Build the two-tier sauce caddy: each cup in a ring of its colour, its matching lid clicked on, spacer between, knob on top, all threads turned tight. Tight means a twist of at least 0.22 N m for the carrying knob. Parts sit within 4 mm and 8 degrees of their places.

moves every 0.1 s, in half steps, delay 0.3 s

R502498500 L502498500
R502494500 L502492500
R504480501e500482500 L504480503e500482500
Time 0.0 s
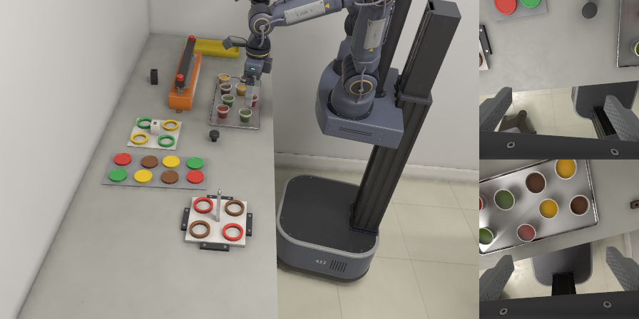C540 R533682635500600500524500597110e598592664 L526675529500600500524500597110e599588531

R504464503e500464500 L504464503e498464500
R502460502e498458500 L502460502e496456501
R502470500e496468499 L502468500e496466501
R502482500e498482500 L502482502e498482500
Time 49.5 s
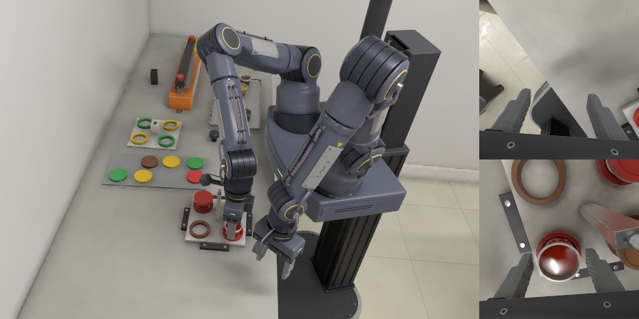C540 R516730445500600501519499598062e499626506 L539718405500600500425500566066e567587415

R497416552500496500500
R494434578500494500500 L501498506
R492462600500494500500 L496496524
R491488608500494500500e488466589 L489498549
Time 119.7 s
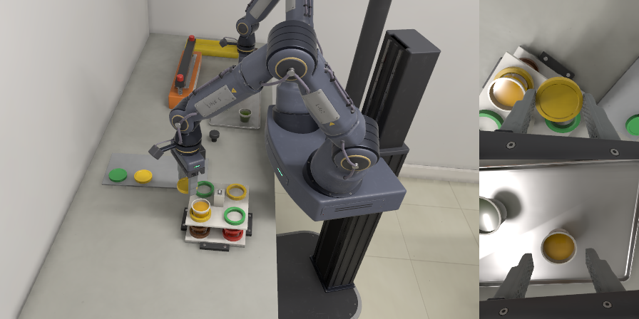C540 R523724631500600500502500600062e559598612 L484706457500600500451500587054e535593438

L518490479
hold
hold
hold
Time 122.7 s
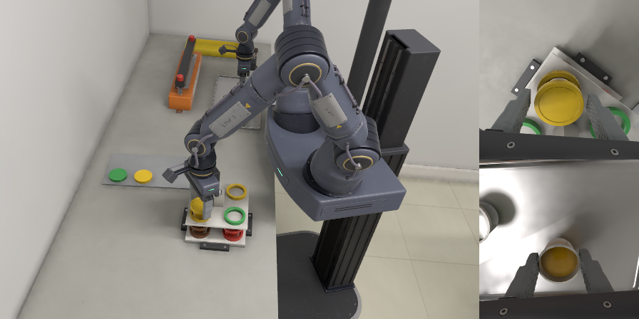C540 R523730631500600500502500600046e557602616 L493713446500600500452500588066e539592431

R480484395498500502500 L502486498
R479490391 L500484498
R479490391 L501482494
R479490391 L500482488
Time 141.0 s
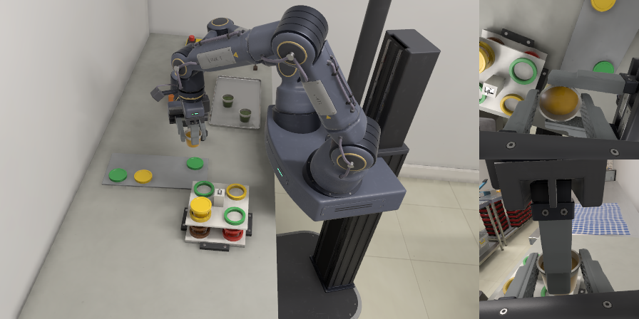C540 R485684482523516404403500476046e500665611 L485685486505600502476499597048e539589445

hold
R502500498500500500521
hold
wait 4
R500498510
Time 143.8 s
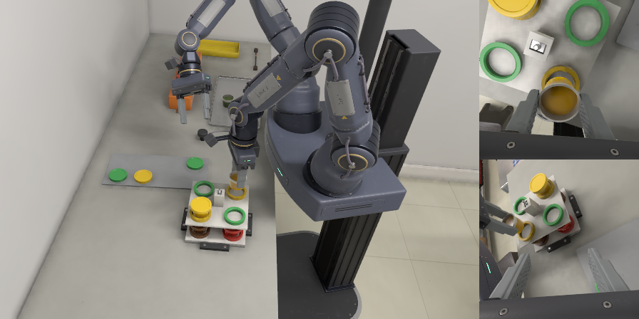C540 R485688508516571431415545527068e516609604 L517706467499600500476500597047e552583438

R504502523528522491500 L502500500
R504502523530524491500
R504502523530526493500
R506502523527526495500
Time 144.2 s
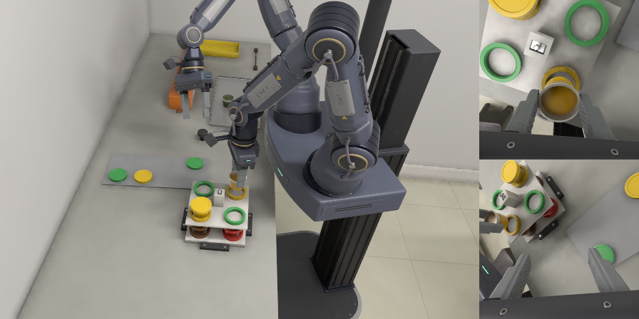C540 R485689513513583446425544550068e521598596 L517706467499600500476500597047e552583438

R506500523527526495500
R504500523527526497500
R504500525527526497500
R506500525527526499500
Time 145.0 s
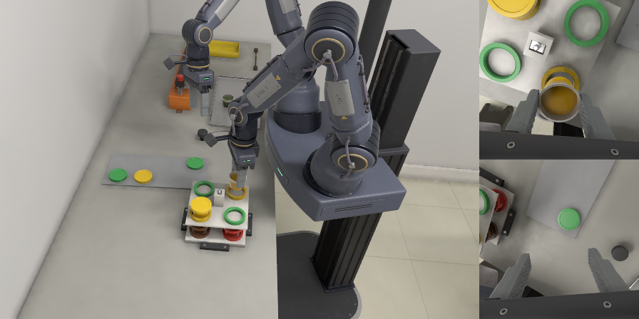C540 R486689524504598480455520587068e527587583 L517706467499600500476500597047e552583438

R503498515516518503500
R502500511510512502500
hold
R502498500502502500500
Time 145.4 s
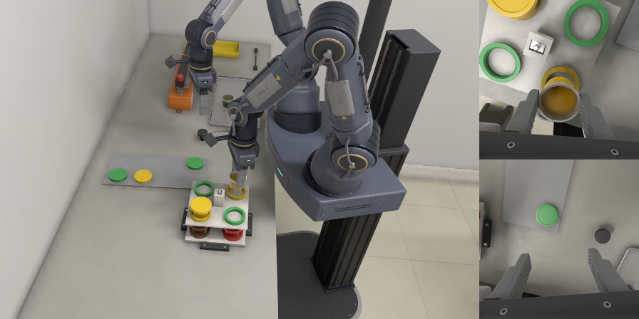C540 R486689529500600496472504596068e528585579 L517706467499600500476500597047e552583438

hold
hold
hold
hold
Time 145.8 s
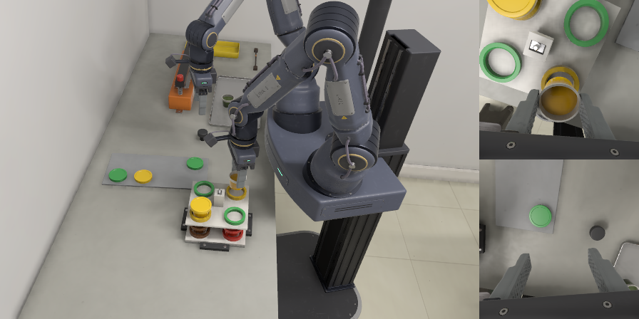C540 R486689529500600500476500597068e528585578 L517706467499600500476500597047e552583438

hold
hold
L502498502
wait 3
R507508519500498500494 L502502500
R510520544500496500500 L502504500
R516530570500496500500 L502506500
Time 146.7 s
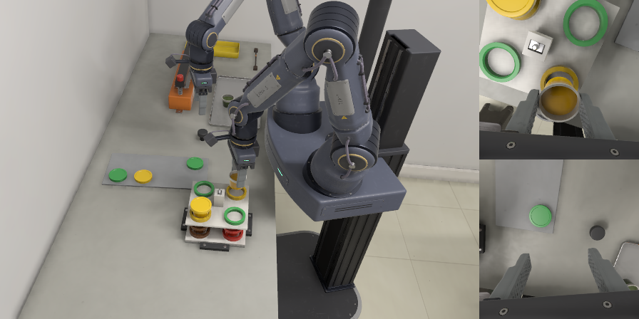C540 R486689529500600500476500597068e528585578 L517706467499600500476500597047e552583438

R519538589500494500500 L502508500
R521542599500494500500 L502510500
R523544601502492500500 L502512502
R528544594502492500500 L502514502
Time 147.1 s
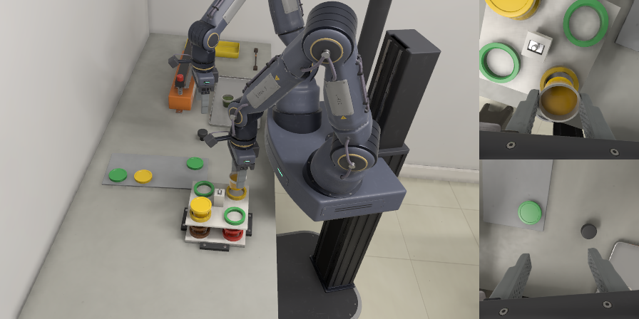C540 R488693538500600500474500597062e531585580 L517707467499600500476500597047e551583439

R539546592500494500500 L502514500
R552548586500494500500 L502514498e484510497
R566546577502492500500 L502512498e486508498
R578546565502492500500 L502510498
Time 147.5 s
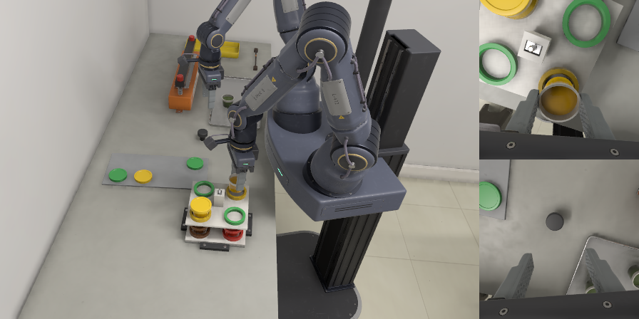C540 R493703558500600500469500595062e536584585 L517709468499600500476500597047e548584440

R586544556502494500500 L502508500
R589542548502494500500 L502508500
R586540544500494500500e498512520 L500508500
R571532535500494500500e492512521 L500506498
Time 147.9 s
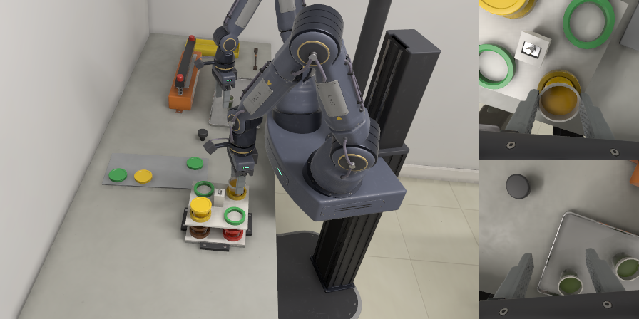C540 R506714575500600500464500593062e539585588 L517712468499600500476500597047e545586440

R549520523e490510512 L502504498
R527510511
hold
R502498500
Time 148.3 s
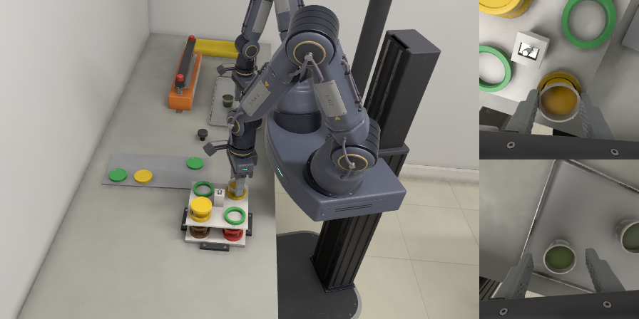C540 R523722584500600499460501592062e539587592 L517714468499600500476500597047e544587441

hold
hold
L502500500500500500519
hold
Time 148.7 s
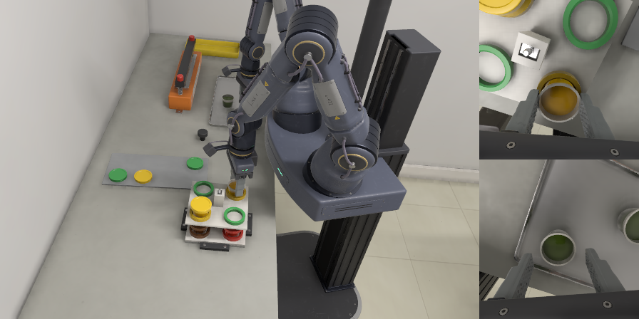C540 R526724586500600500459500591062e537588592 L517714468499600500476500597047e543587441

hold
hold
hold
hold
L502496498
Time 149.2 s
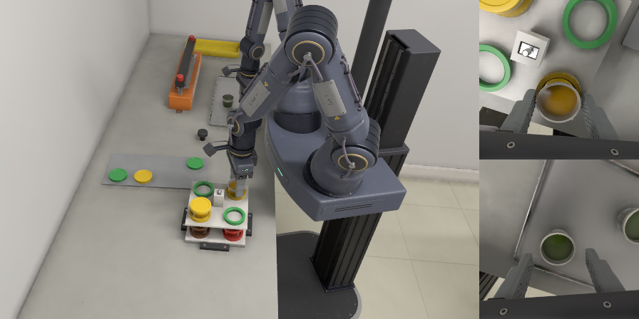C540 R526724586500600500459500591062e537588592 L517714468499600500476500597061e543587441

L502478500
L497460504
L475452516
L449460534
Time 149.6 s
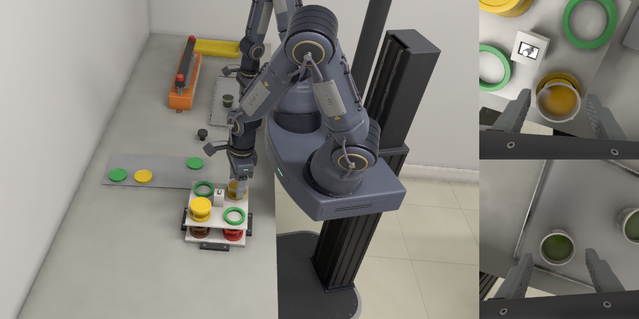C540 R526724586500600500459500591062e537588592 L517714468499600500476500597066e543587441

L428488548
L419518555500500498500
L415534558
L415536556
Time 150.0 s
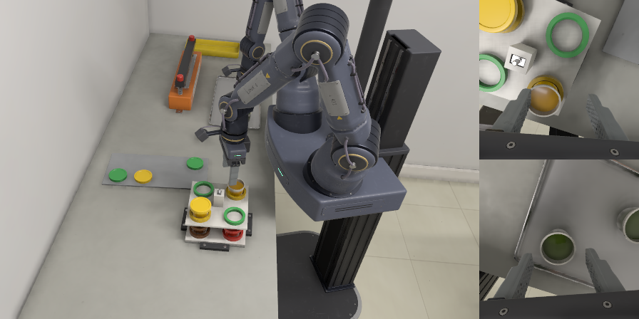C540 R526723586500600500459500591062e537588592 L509705473499600500476500597066e547585440

L413536554
L414536552
L409536545
L406536538
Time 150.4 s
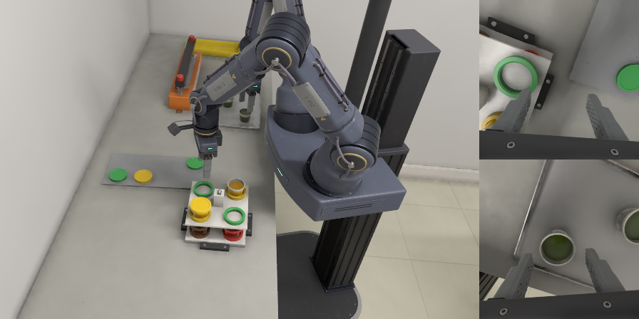C540 R526724586500600500459500591062e537588592 L491712485500600500476500597066e532594449

L405534530
L403534521
L402534515
L405534512
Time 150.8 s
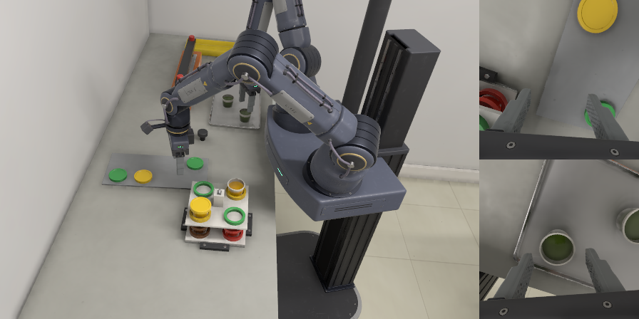C540 R526724586500600500459500591062e538588592 L471720494500600500476500597066e518607457

L424526507
L449516503
L474506499
hold
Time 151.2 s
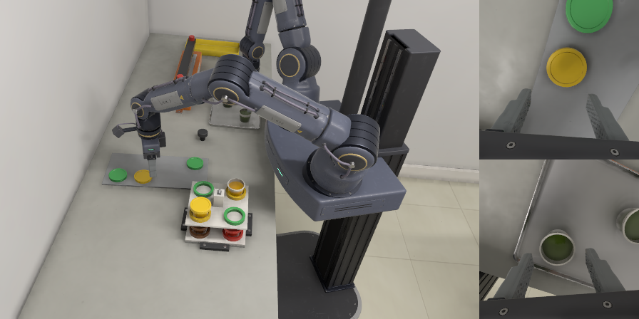C540 R526724586500600500459500591062e538588592 L451728498501600500476500597066e508625463

L500498498
hold
L502502498
L502516498
L502532498
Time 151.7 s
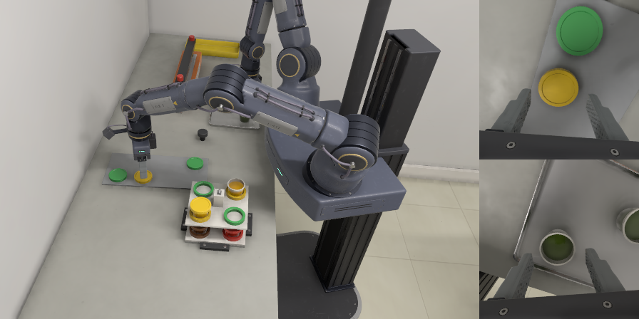C540 R526724586500600500459500591062e538588592 L445729498500600500476500597066e506632465

L500538498
L500532498
L502518498
L502504498
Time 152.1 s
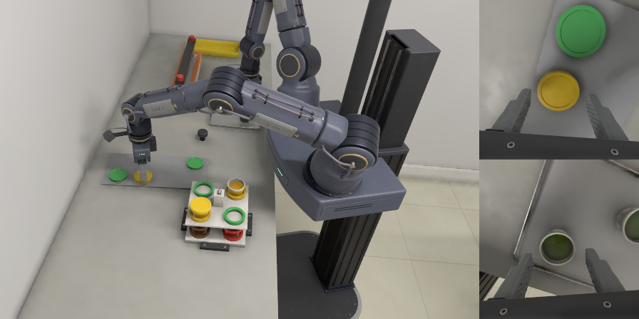C540 R526724586500600500459500591062e538588592 L445733498500600500476500597066e505635466

hold
hold
L502498498500500500480
hold
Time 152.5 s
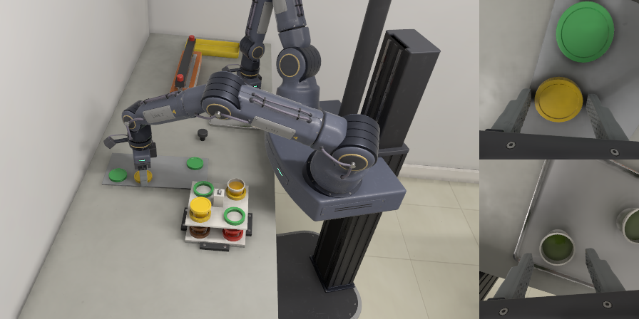C540 R526724586500600500459500591062e538588592 L445738498500600500476500597066e504638466

hold
hold
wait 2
L502496500
L504478499
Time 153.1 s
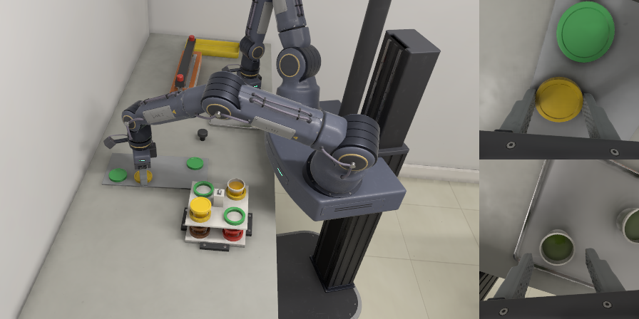C540 R526724586500600500459500591062e538588592 L445738498500600500476500597054e504638466

L509456497
L526434488e517440475
L549426478
L571436468
L590452463
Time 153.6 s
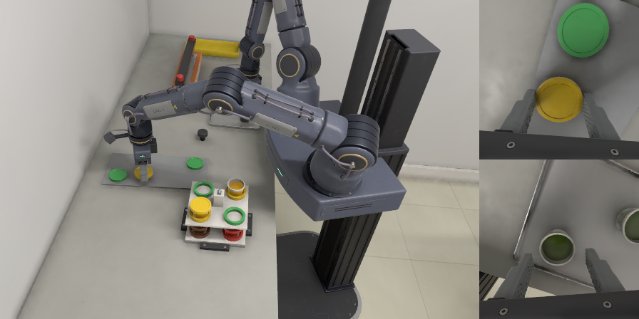C540 R526724586500600500459500591062e538588592 L446732498500600500476500597054e505634465

L597464458
L599466457
L599466457
L596466460
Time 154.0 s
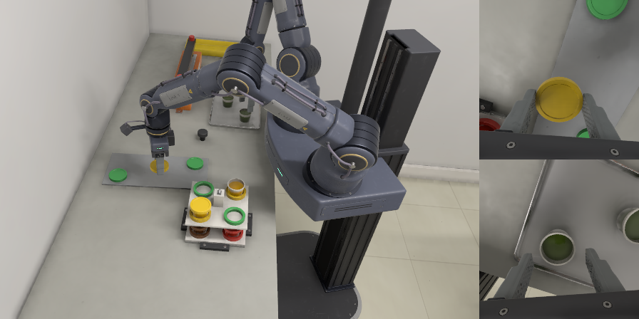C540 R526724586500600500459500591062e538588592 L462720491499600500476500597054e513616457

L596468460
L599468459
L599468457
L599466457
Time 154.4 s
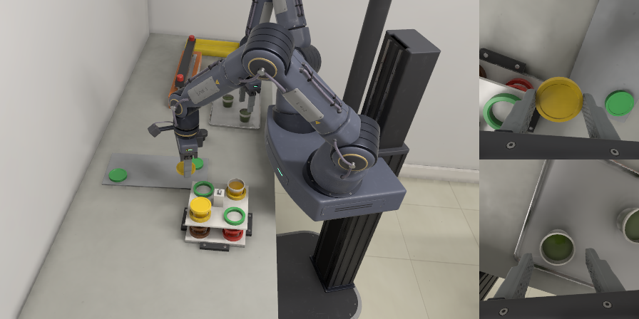C540 R526724586500600500459500591062e538588592 L482713483499600500476500597054e525600449

L596468460e576460461
L592468461e578466461
L573476468
L551484478
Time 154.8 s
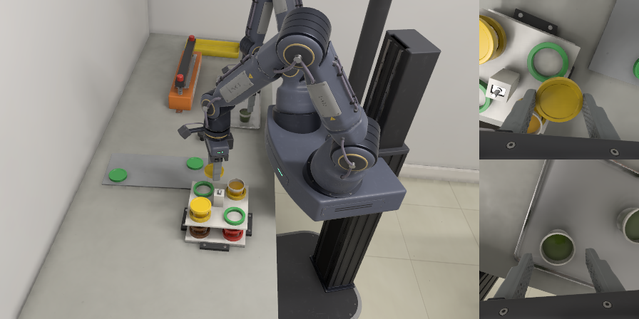C540 R526724586500600500459500591062e537588592 L503706474499600500476500597054e540588442

L526492488
hold
hold
hold
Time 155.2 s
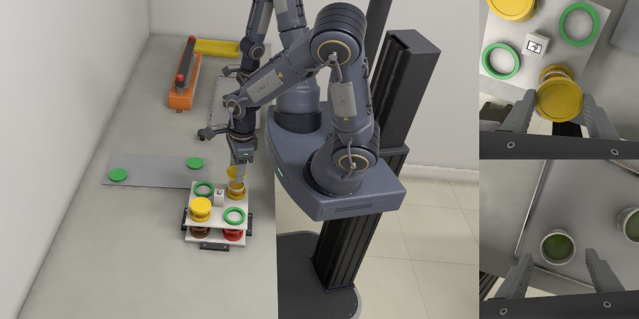C540 R526724586500600500459500591062e538588592 L516701468500600500476500597054e554583436

R502504498 L500516498
R502510498 L501536496500498500500
R502516498 L501544496
R502520498 L500544498
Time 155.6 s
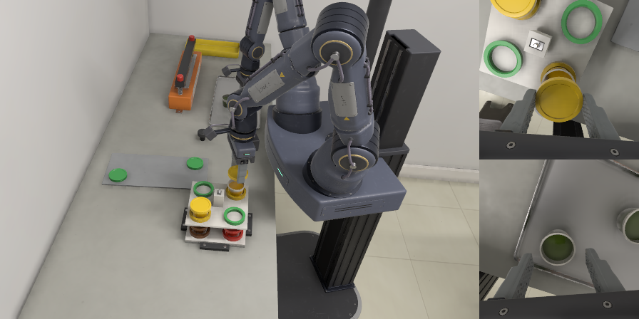C540 R526724586500600500459500591062e538588592 L517701468500600500476500597054e555582436

R505522497e473524524 L500538500
R504524499e486528536 L502530500
R502522498e495528538 L502520498
R500518500e500526535 L500520498
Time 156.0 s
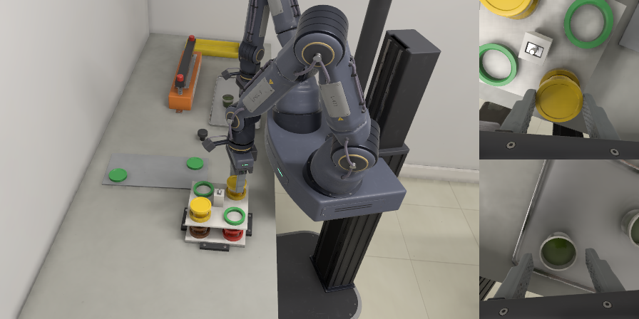C540 R526727586500600500459500591062e532590593 L516711467500600500475500597054e547585438

R498514498e500520524 L500514498
R498510498e499514516 L500508498
R500504498 L500506498
hold
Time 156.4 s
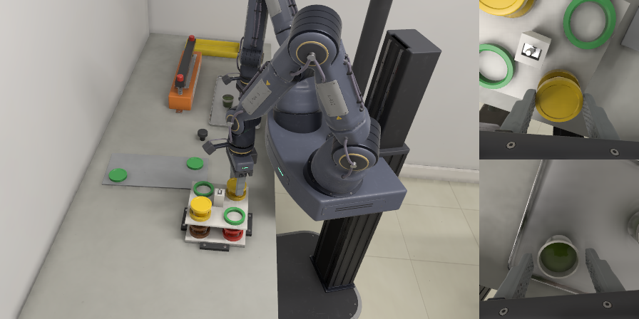C540 R526732586500600500459500591062e530596601 L516712468500600500476500597054e544586440

hold
hold
R502498498500500500483 L500506498500500500512
hold
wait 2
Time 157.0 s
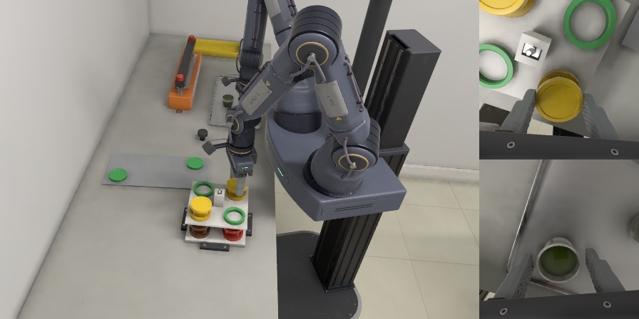C540 R526733586500600500459500591062e530598603 L516712468500600500475500597054e545586440

hold
hold
R502496498
R504478499 L502494498
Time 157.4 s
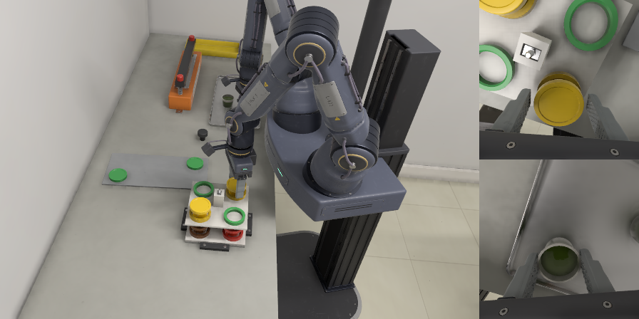C540 R526733585500600500459500591047e530598603 L516713467501600500476500597066e544587440

R504458501500498498500e506450432 L502490498
R502458500e512452433 L502490498
R498466500502500502500e518466454 L502492498
R498474500e530476479 L502492500
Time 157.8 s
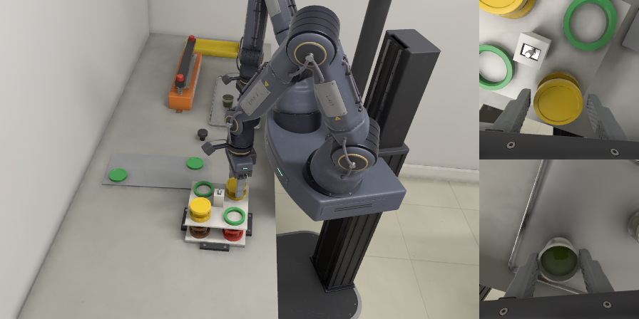C540 R527730586500600500459500591047e530596600 L516713467500600500475500597066e544586440

R500476498e541482495 L502494500
R502476498498500500500e547484498 L502494498
R504474499e544484494 L502494498
R502474498e539484489 L502494498
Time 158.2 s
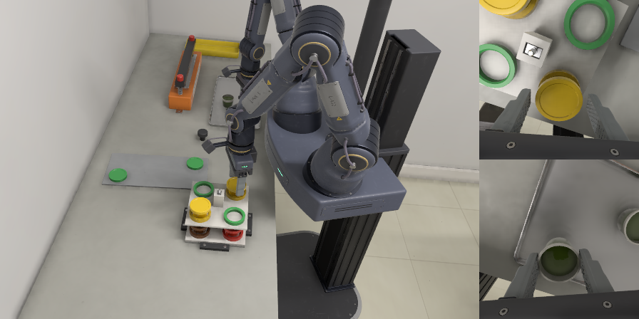C540 R526723586500600501459499591047e535588590 L516711467500600500475500597066e546586439

R502476498e535484484 L502494498
R502474500e534484480 L502494498
R494450497 L505488493
R483418491502502500500 L507478483
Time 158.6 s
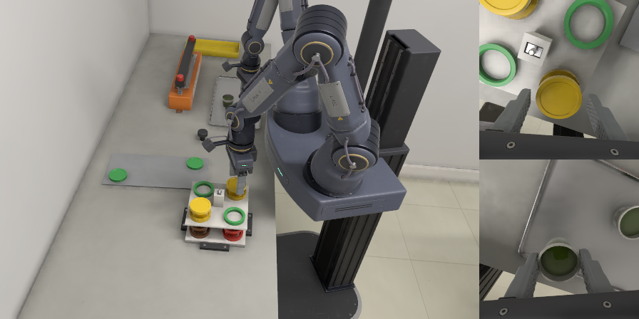C540 R526718585500600500459500591047e544584589 L516710467500600500476500597066e547585439

R462408475500504500500 L513480470
R438422461 L517488460
R419454453498504500500 L518494458
R407478449500508500500 L516496458
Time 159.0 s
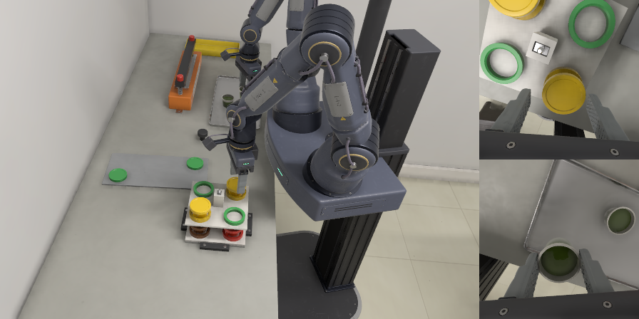C540 R523705584500600501460499592047e557578579 L517707465500600500475500597066e550584437

R412494434500508502500 L516496454
R429500416500508502500 L518496454
R457500401498508502500 L520496455
R484498394498508502500 L518496456
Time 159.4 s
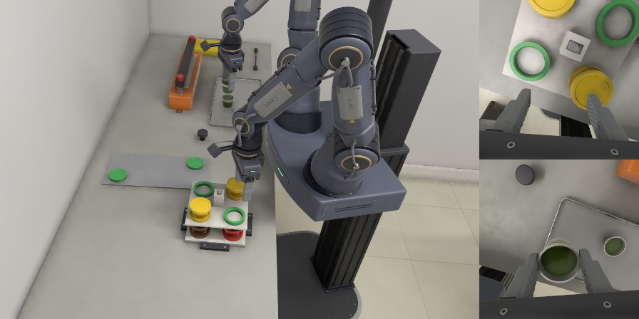C540 R506696574500600501464500593047e558578579 L520706456500600500475500597066e557583432

R505498389500508500500 L518496456
R516500385500508500500 L520496455
R521500390500506500500e437516489 L518498456
R523500390498506500500e432518480 L518496456
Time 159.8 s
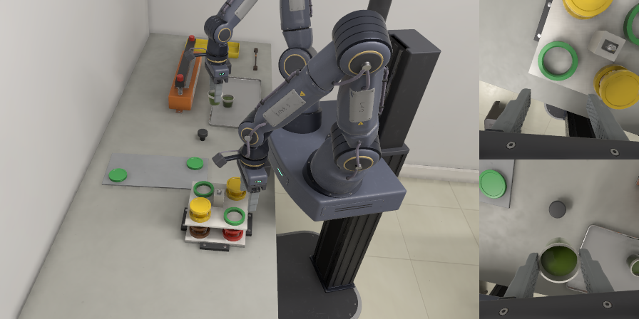C540 R498696553500600500469500595047e545582584 L524705446500600500476500597066e563582427

R521498390498508500500e427518465 L518496456
R522498388498508500500 L518496454
R522500388500508500500 L518496456
R522500388500508502500 L518496456
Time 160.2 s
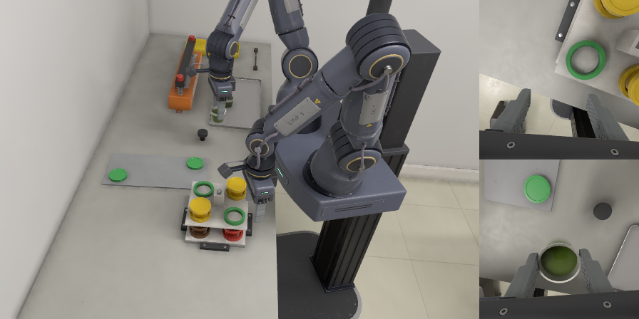C540 R501697529500600500473500596047e531585581 L527704437500600500475500597066e570581425

R522498388498506502500 L520496457
R521498390498506500500 L518496456
R521500390498508500500e459526411 L518496456
R522500388498508500500 L518496456
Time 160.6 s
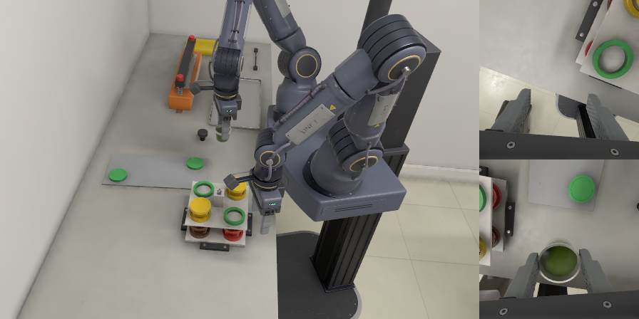C540 R506697505499600501478499598047e516589567 L531704427500600500475500597066e575581423

R522498388498506500500 L518496456
R521498390500506500500 L518494456
R521498392500506500500 L517494460
R521500390498506500500e498534406 L517496462
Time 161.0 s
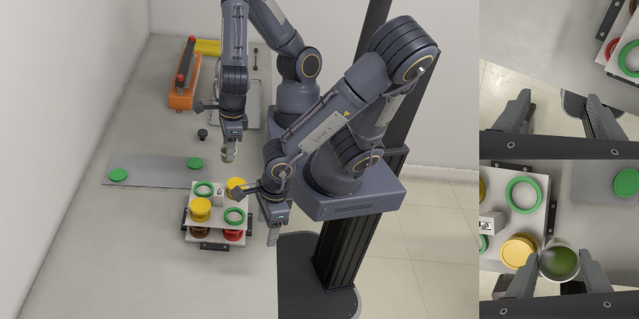C540 R510697481500600500484500599047e508594548 L534703418500600500476500597066e580581422

R521510394498508502500e500540409 L514498468
R519524402498508502500 L511496473
R514536431500506500500 L509496481
R506544467500504500500 L508498489
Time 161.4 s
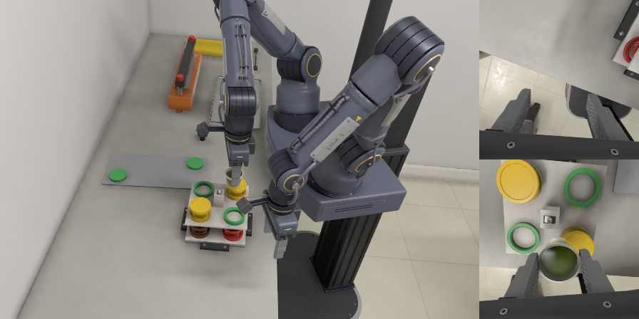C540 R514697457500600500488500599047e506599528 L538703409500600500475500597066e582581422

R501532492 L505498497
R500512500
R502500502
R502498502498500500500
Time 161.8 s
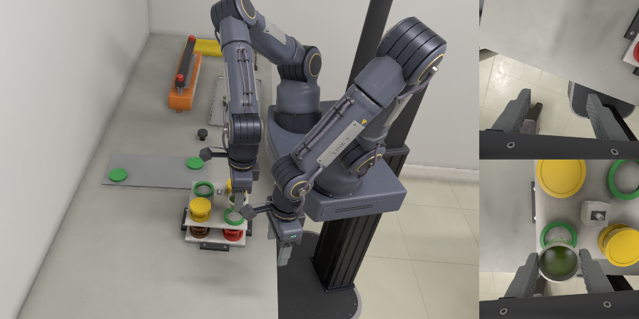C540 R516705445500600501493499600047e507608512 L539702405500600500475500597066e583581422

hold
hold
hold
hold
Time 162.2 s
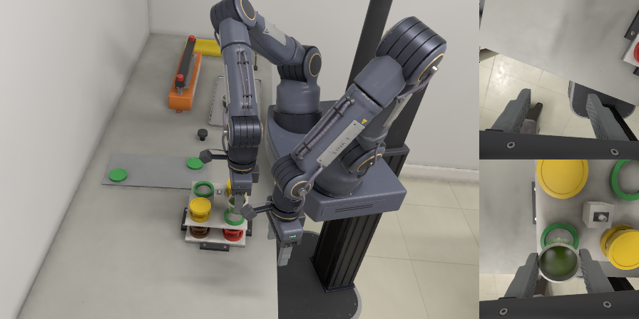C540 R516706444500600500493500600047e507608512 L539702405500600500475500597066e583581422

R501498504 L501498504
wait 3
R498516502
R495534503500502502500
R497542504
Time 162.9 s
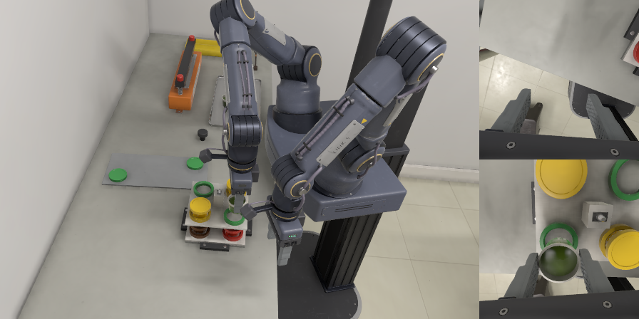C540 R516706445500600500492500600047e507608512 L539702405500600500476500597066e583581422

R500534502
R502520502
hold
hold
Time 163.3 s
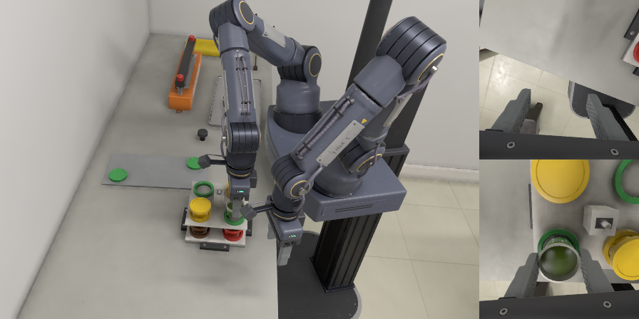C540 R515712445499600500493500600047e506611510 L539702405500600500475500597066e583581422

hold
R500498502500500500515
hold
hold
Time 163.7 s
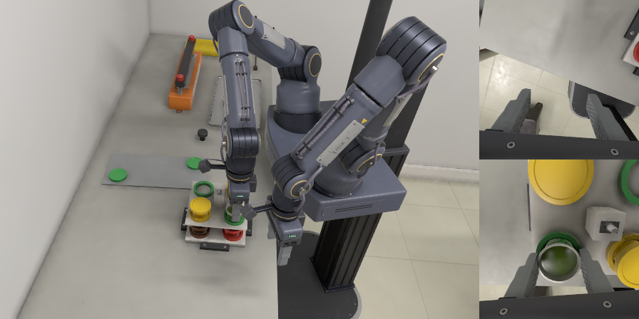C540 R516714445499600500493500600047e506612509 L539702405500600500475500597066e583581422

hold
hold
R502484502
R501464504
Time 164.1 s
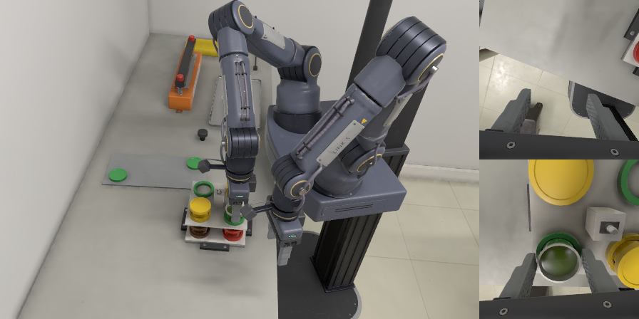C540 R515714445499600500493500600061e506612509 L539702405500600500475500597066e583581422

R500442522e500470536
R500430547e498458559
R497444577 L495498515
R495478599 L486498534
